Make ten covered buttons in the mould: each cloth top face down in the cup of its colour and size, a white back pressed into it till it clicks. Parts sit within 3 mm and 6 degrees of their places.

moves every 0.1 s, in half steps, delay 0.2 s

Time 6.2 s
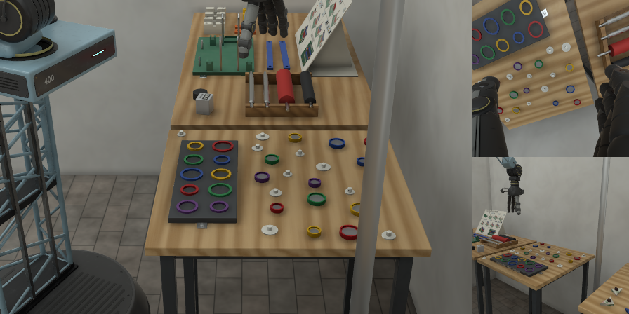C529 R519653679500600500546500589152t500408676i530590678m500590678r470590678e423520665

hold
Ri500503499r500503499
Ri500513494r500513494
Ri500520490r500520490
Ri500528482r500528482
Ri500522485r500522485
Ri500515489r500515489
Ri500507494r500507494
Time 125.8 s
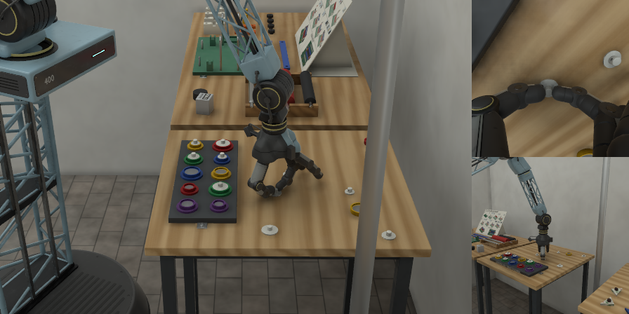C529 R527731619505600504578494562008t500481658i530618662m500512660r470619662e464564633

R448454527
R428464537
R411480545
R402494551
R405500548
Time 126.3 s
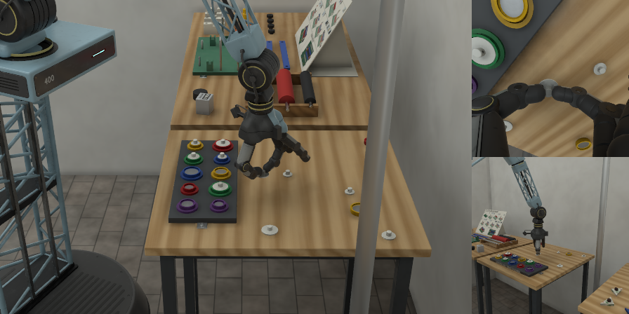C529 R515719625505600504578494562008t500481658i530617663m500512660r470616664e454549638

R418500541
R440504529
R460510519
R481520509
R494526503
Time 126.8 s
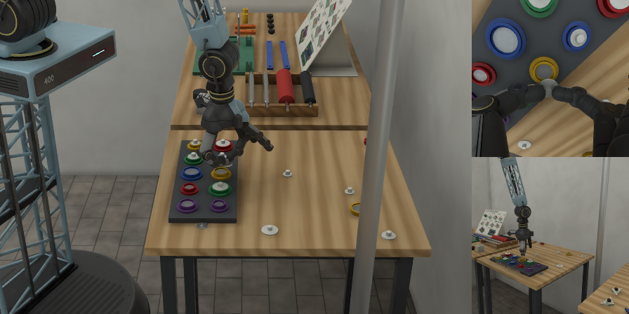C529 R495720635506600503578494562008t500481658i530617663m500512660r470616664e449543641

R500520500
hold
R500500500
hold
hold
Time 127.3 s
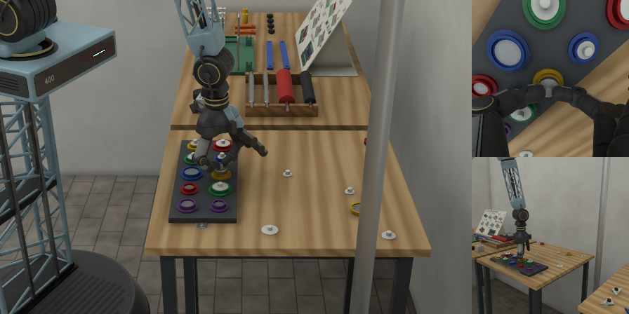C529 R493724636505600504578494562008t500481658i530617663m500512660r470616664e451546641

R500502500
R501506501
R501510501
R500510500
hold
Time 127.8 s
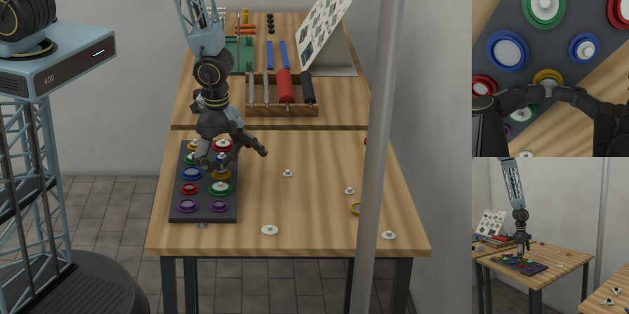C529 R494724636505600504578494562008t500481658i530617663m500512660r470616664e452546641

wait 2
Rt500501500i500499501r500499500
Rm500499500r500499500
Rt500499500i500501500m500501500r500501500
R500498500i500500499
Rt500498500m500501500
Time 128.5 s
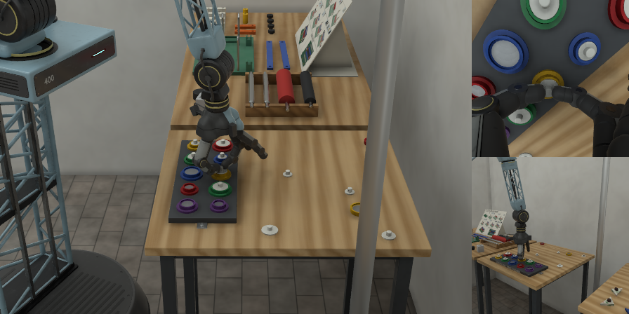C529 R494726636505600504578494562008t500481658i530616664m500512660r470615664e453547640

Rm500501500
R497492500t500497500m500503500
R494486497t500496500i500504498m500507500r500502498
R489484491t500498500i500504498r500505496
R486490485i500505497r500506495
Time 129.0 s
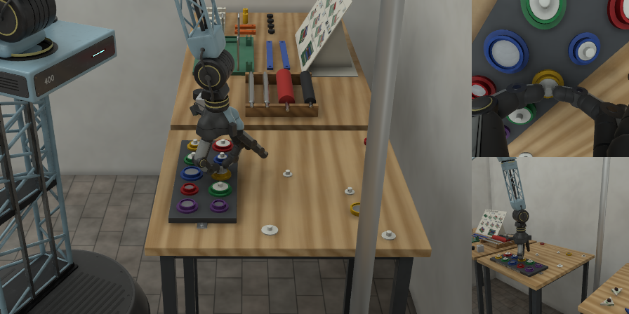C529 R493724636505600504578494562013t500479658i530616663m500515660r470617664e451546640

R483496485t500501500i500505496r500505495
R485502487r500503497
R490510493r500502498
R497520497i500501499r500505496
R501528501
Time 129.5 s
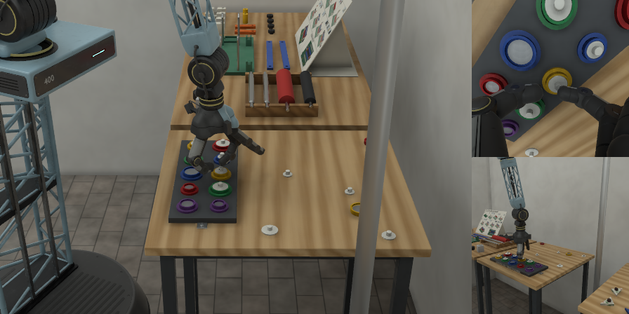C529 R490723633505600504578494562019t500478658i530624658m500520660r470620661e449545638

R500532500
R497530500r500501499
Ri500502498m500503507
R494522497500502503500m500504510
Rm500505512
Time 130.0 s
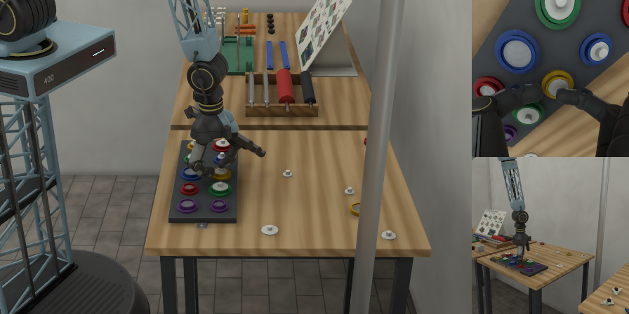C529 R491726634506600504578493562017t500478658i530623659m500518653r470625657e451547637

Rm500506513
R494520497m500507514
R494506497m500508514
R499490496498500504500m500509514
R514476495498498504500m500509512
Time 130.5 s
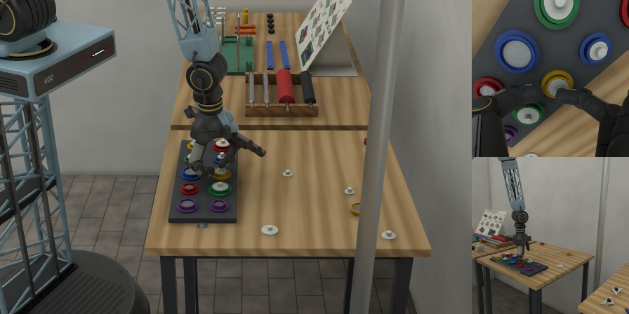C529 R491726634507600504578492562016t500478658i530623659m500517655r470625657e450547636

R537466493499496501500m500509509e495484524
R567474489499492501500m500505503e509500519
R592488484499488501500m500496494e527520508
R617500481499486501500m500494492
R628502478500486500500m500495492
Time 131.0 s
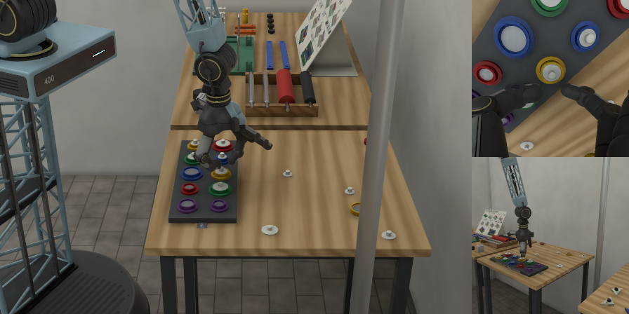C529 R497719632505600504577493564025t500478658i530623659m500526669r470625657e448544639

R632498480500486500500m500498496
R632498477500484500500
R634500478500484497500
R632502480500484497500
R631502478500484497500
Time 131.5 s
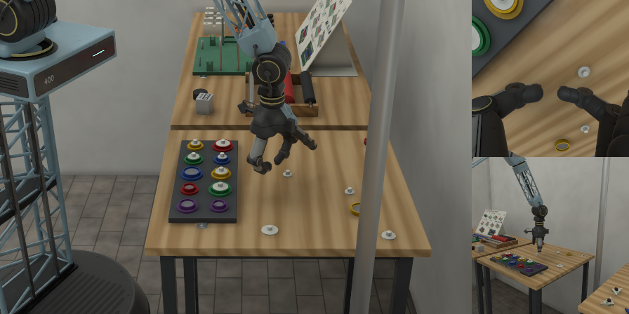C529 R529719627503600505567495574019t500478658i530623659m500520660r470625657e460557637

R631504478500486497500
R619514481500488497500
R602526483499488499500
R575538487497490497500
R551544490
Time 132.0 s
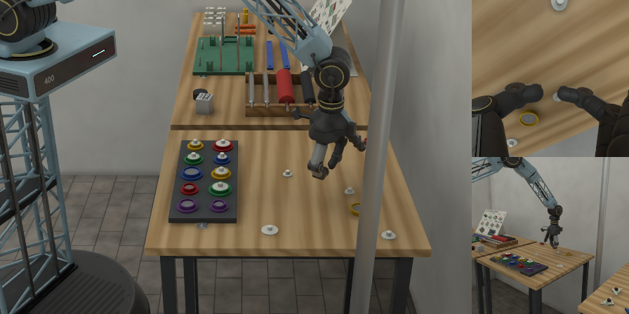C529 R562720622502600506557494582019t500478658i530623659m500520660r470625657e472577634

R523542495500498497500
R507534499
R500520500
hold
hold
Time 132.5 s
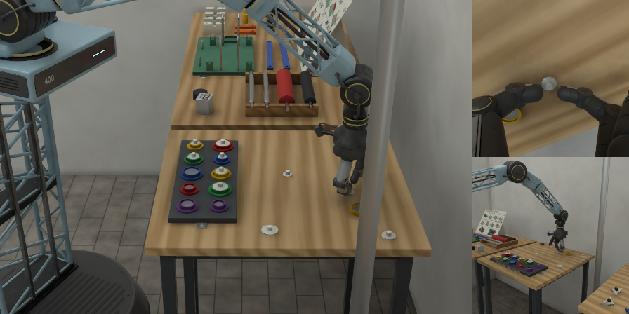C529 R574730620502600506553494585019t500478658i530623659m500520660r470625657e479594633

hold
R499508501t500501500i500502498m500498500
R497512503t500504500m500495500
R497510503
Rt500505500m500495500
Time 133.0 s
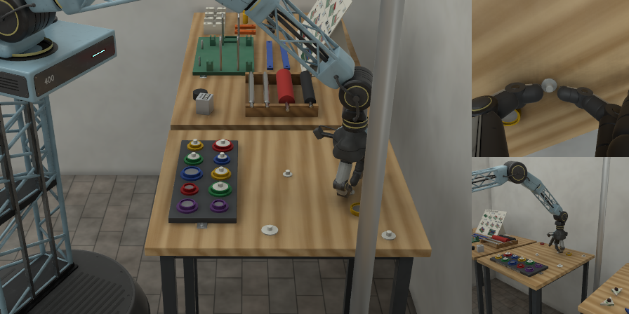C529 R574732620503600505553494585018t500478658i530622659m500519660r470625657e480595633

Rt500504500m500495500
Rt500504500m500495500
Rt500499499m500499499
Rt500499499i500501499m500499499r500497502
Ri500499500m500499498r500496504
R500498500t500502499i500499501m500497499r500494505
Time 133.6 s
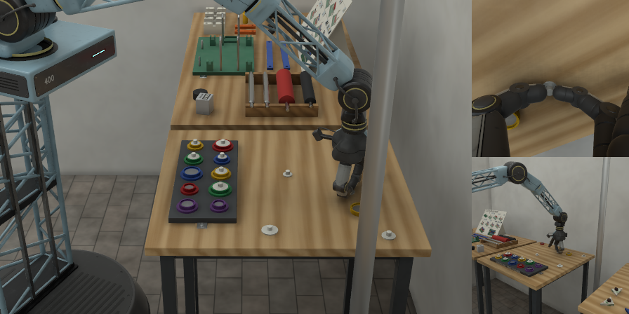C529 R574732620503600505553494585007t500483659i530622660m500514661r470625657e480595633

R500482500r500494505e497484511
R496466498i500501499m500498500r500496503e493470510
R482452495r500497502e482452501
R462448489m500498499
R435454481i500499501
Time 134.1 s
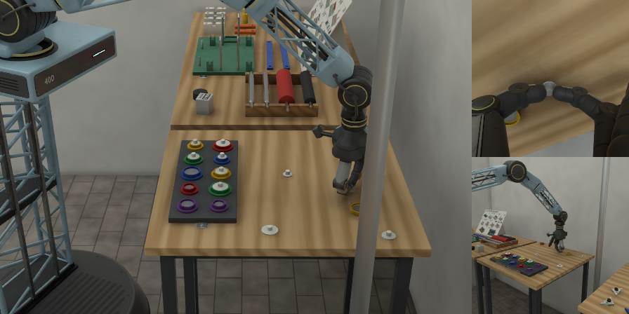C529 R574729620503600505553494585008t500482658i530620662m500513660r470617663e479592635

R412464476i500497502
R389480470i500498501
R376492468
R372500467i500499501
R371500465
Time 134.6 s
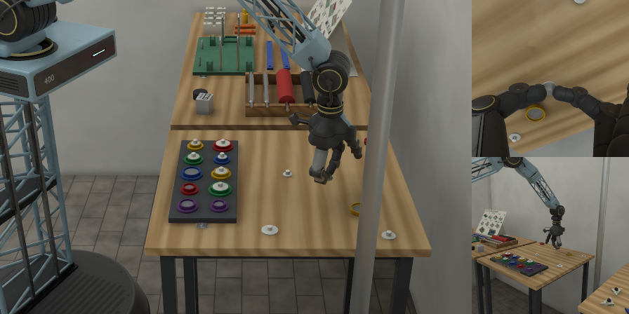C529 R552719614504600505553494585008t500482658i530616664m500513660r470616664e465569629

R371500465
R372500467
R372500467
R374500468
R383500470i500501499
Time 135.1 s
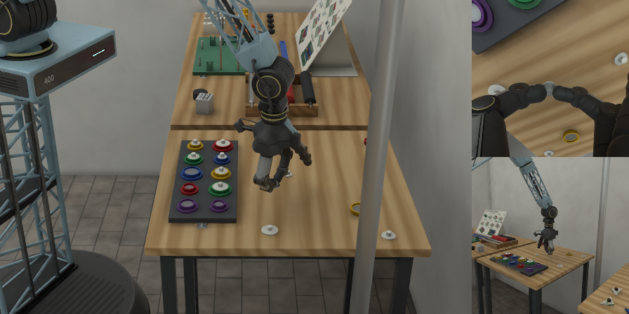C529 R522719606504600505553494585008t500482658i530616665m500513660r470616664e453558622

R402500474
R427504481
R452510487i500499500
R476520495
R493526498
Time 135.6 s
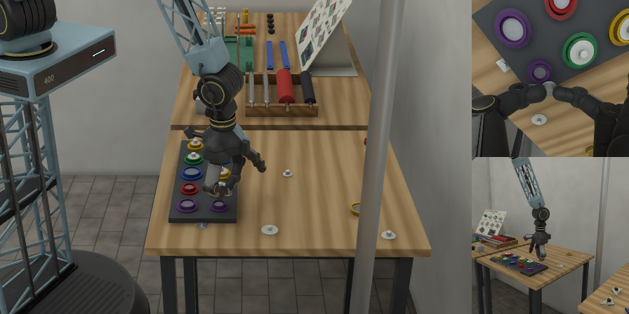C529 R495720599504600505553494585008t500482658i530616664m500513660r470616664e439550615

R500520500
hold
hold
hold
R499502499
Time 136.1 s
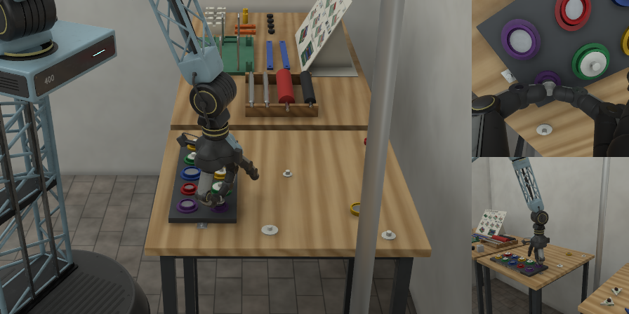C529 R492724598503600505553494585008t500482658i530615664m500513660r470616664e440552613

R497504500
R497508500
R499510499
hold
R500502500
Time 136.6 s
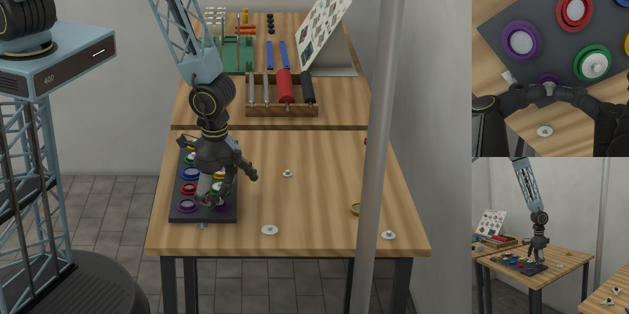C529 R492725598503600505553494585008t500482658i530615664m500513660r470616664e441553613

hold
hold
hold
Rt500501500m500499499
R500498500t500499500m500499500
Rm500501500
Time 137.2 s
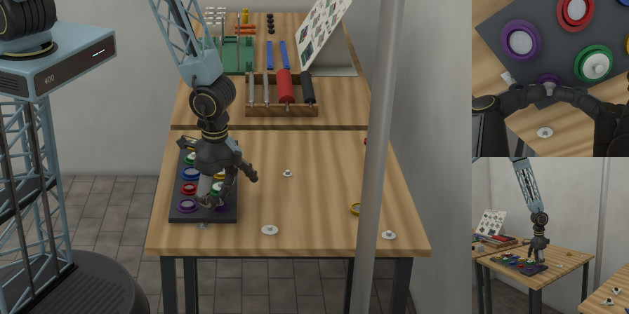C529 R492726598503600505553494585008t500482658i530615664m500513660r470616664e441553612

Rt500499500m500501500
Rt500499500m500502500
R499498499t500498500m500502500
R497492497t500495500m500505500
R496486496t500496500i500505497m500505500r500504497
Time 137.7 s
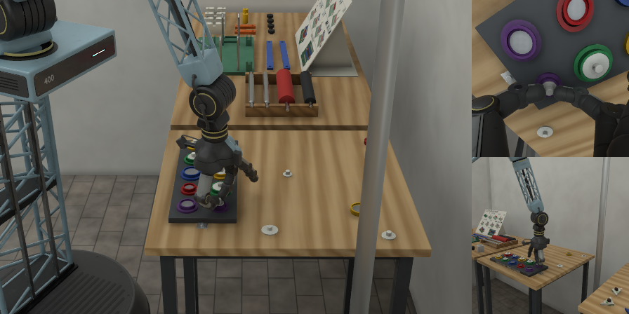C529 R492725598503600505553494585010t500481658i530615664m500515660r470616664e441553613

R493486490t500498500i500507495r500506495
R493490484i500507495r500507494
R492496483i500505496r500505496
R492502486r500504497
R495510491
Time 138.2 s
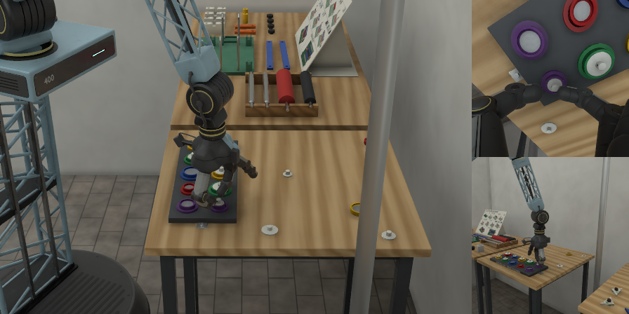C529 R490723596503600505553494585019t500478658i530622659m500520661r470622659e438551612

R499518496
R501526501
R501534501
R499532499m500502504
Rm500503507
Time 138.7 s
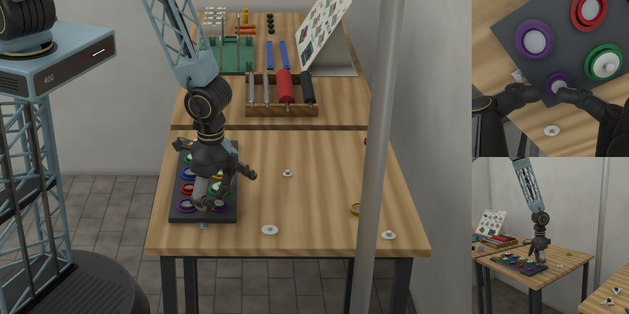C529 R490726595504600506553493585017t500478658i530624657m500518654r470625657e439553609

R496522496499500501500m500504510
Rm500505511
R497520497m500506513
R497506497
R500490494m500507514
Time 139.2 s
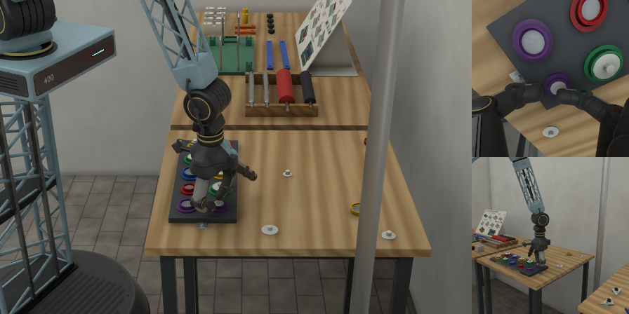C529 R490726595504600506552493585017t500478658i530624657m500518654r470625657e438554609

R516474493499500501500m500508512e502484523
R538466491497498500500e506486524
R570474486497496497500m500503502e518502516
R593488482497496497500m500497494e531524504
R615500474499494496500m500495493e544542497
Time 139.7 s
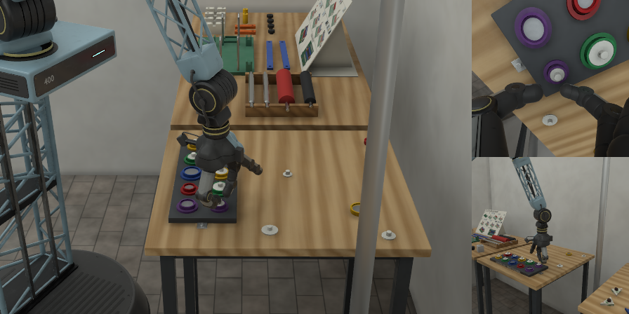C529 R497719593505600505551493586024t500478658i530624657m500525668r470625657e438551612

R630500471497494494500m500496494e548550496
R632500471497494494500
R632500471496494493500
R634500470497492491500m500500499
R635500471497492491500
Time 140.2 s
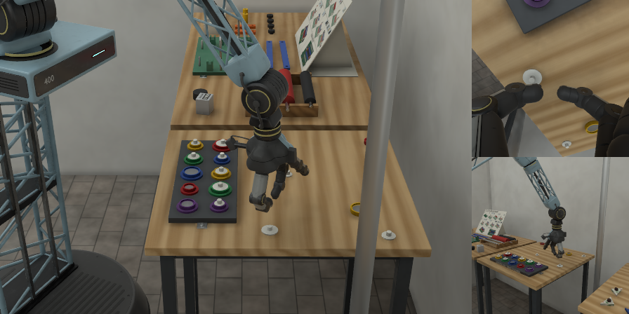C529 R526719587508600504547493588019t500478658i530624657m500520661r470625657e448561611

R634500470497494491500
R633502469497494491500
R627500471497494491500
R620502472497494491500
R607508476
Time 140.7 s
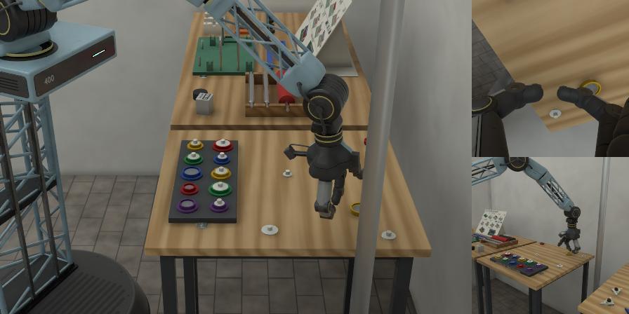C529 R560719579513599504541492591019t500478658i530624657m500520660r470625657e461581610

R591518477497496494500
R578528481497496494500
R560536485497496494500
R543542490
R521540494
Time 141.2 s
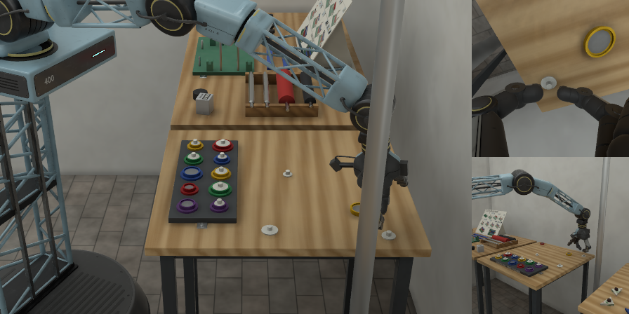C529 R585723574516599503537491593019t500478658i530624657m500520660r470625657e473609612

R507532496
R499518499
R500506500500500497500
hold
hold
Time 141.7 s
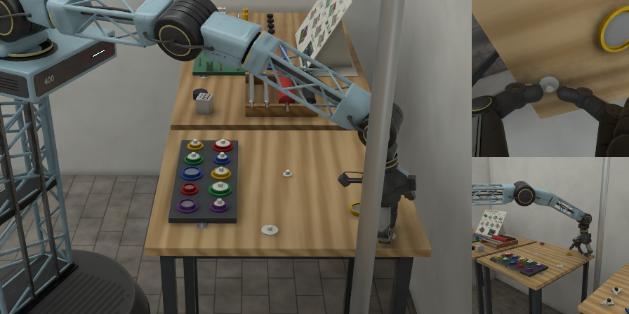C529 R589731573518598503536491593019t500478658i530624657m500520660r470625657e476623613

R499506501t500502500m500498500
R499512501t500505500m500495500
R499510501
Rt500505500m500495500
Rm500495500
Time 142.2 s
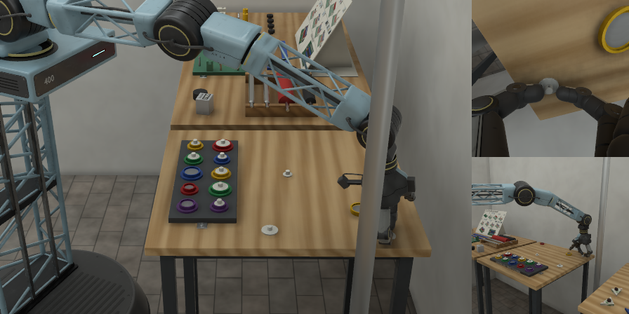C529 R589732573518598503536491593012t500481658i530624657m500516660r470625657e476623613

Rt500503500m500495500
Rt500499499m500499499
Rt500500499i500498502m500499499r500498502
Ri500497503r500496503
R500498500t500502499i500496503m500498499r500496504
R500482500
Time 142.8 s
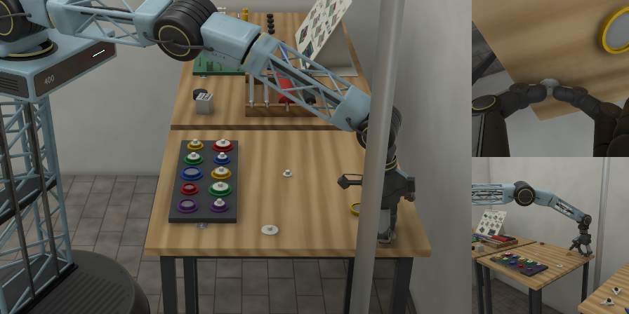C529 R589732573518598503536491593008t500483658i530624658m500514660r470625657e476623613

R497466500i500498502r500495504
R481450504500498500500i500496503r500497502
R462450509500496500500
R442456514500494500500i500498502r500498502
R424468519500494500500i500499501
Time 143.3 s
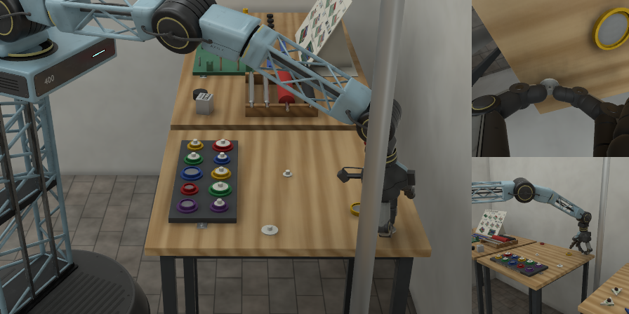C529 R586725573518598503535491593007t500483658i530618663m500513660r470617663e473611612

R412480520501492501500
R399488524501490501500i500501499r500502498
R389498525501490501500
R376500529501490501500i500500499m500497499
R367500531501488501500
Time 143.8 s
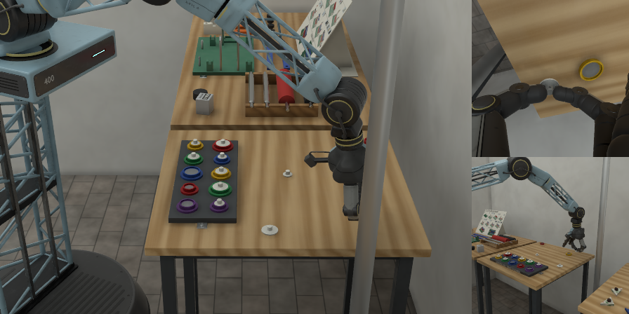C529 R565719578519598504529491595007t500483658i530617664m500513660r470616664e460583607

R362498531501488501500t500501500i500498501e435418490
R362500531501488501500
R365500531501488501500
R365502531503486503500
R363500530503488503500
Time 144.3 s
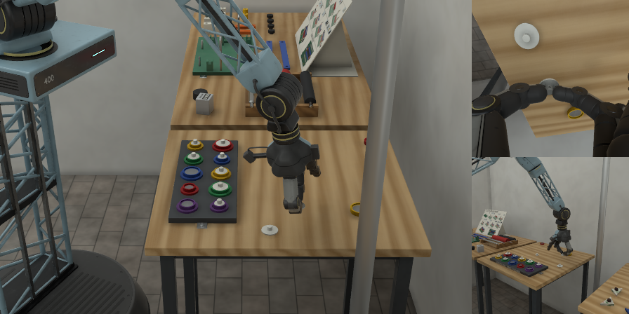C529 R534719585519598505520491598007t500483658i530616664m500513660r470615665e446566605

R363500530500488503500
R365500531500488503500
R365500531501488501500
R376502526501488501500
R392502522501490501500
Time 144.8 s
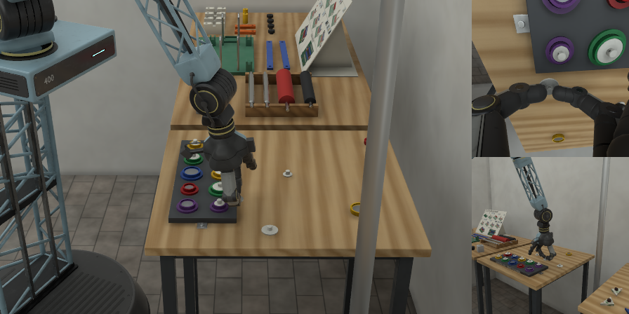C529 R499719593517598506510492599007t500483658i530615664m500513660r470615665e429552602

R423504518501494501500
R449508513501496501500
R476518504t500502499
R493526501m500499500
R501520499t500503500i500509493m500498501r500510492
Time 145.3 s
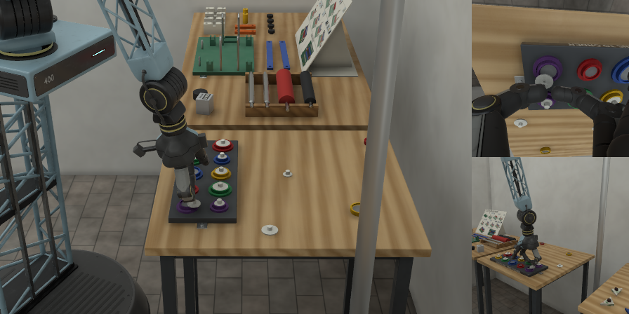C529 R474720599517598508502491600004t500484658i530615664m500511659r470615665e417546600

Rt500504501m500496501
R500500500t500504501
Rt500501500m500502500
Rt500496500m500507500r500504497
Rt500492500m500510500
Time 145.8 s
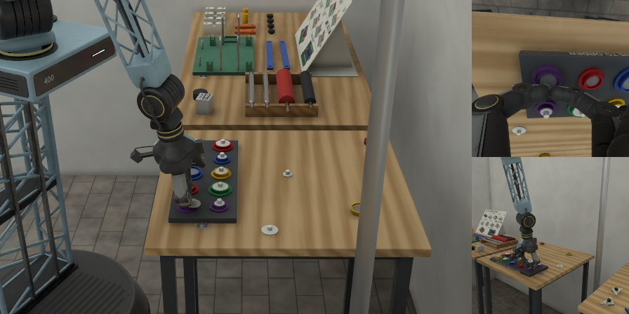C529 R473724599516598508502491600000t500487658i530624658m500508661r470622659e419548599

Rt500491500m500509500r500502498
Rr500501499
hold
hold
hold
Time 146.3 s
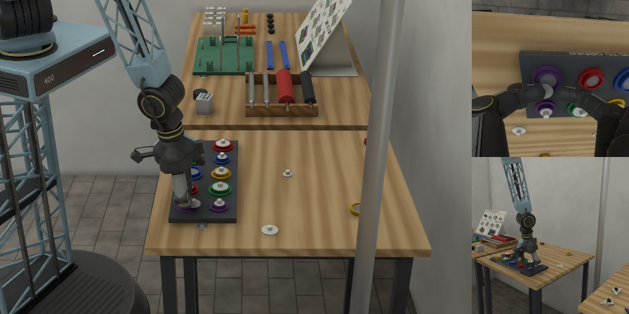C529 R473724599516598508502491600017t500479658i530624657m500519660r470625657e419548599

hold
R504496499500500506500
R510492496498500513500
R519492493497500520500
R523498492497500523500
R516506493498500518500
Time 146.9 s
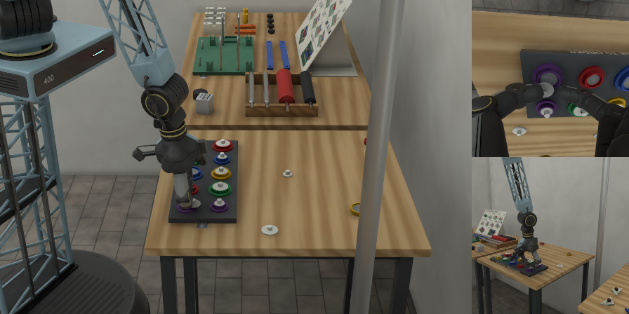C529 R474723598513599508502492600018t500478658i530624657m500520660r470625657e421548601

R509510495498500510500
R501506499498500504500
hold
hold
hold
